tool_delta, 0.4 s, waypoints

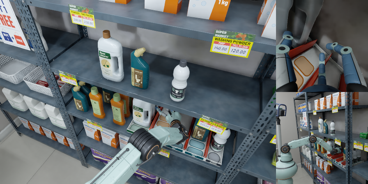R 206 956 861, -7 18 98, 100 0 7, 71, tips 0 -89 144, 19 11 147, -18 10 146. Base. Camera 1071, 0 69 72, 100 0 0

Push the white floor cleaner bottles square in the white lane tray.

R500502500500500500494t500509504i500500500m500500500 B500500500
